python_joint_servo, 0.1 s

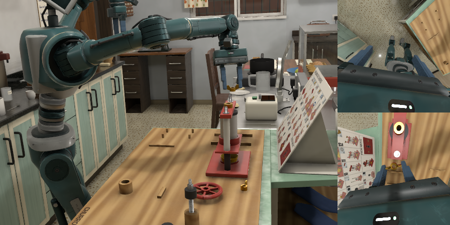R joints 111 42 -114 65 -86 98 -54, 552 -401 1139, -8 -28 -96, -95 31 -1, 41. L joints 143 43 -103 114 -45 98 -111, 316 157 1295, 0 0 -100, 0 -100 0, 110. Torso joints 484. Base. Camera -119 -1615 1442, 33 91 -27, 93 -35 -6
right.servo_j([1.942, 0.734, -1.985, 1.129, -1.501, 1.718, -0.938])
right.gripper.move(0.041)
left.servo_j([2.497, 0.758, -1.790, 1.982, -0.793, 1.709, -1.935])
left.gripper.move(0.110)
torso.move(0.484)
base.move(0.000, 0.000, 0.000)

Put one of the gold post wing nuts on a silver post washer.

right.servo_j([2.006, 0.855, -1.979, 1.296, -1.558, 1.700, -1.174])
right.gripper.move(0.030)
left.servo_j([2.496, 0.758, -1.791, 1.980, -0.795, 1.709, -1.937])
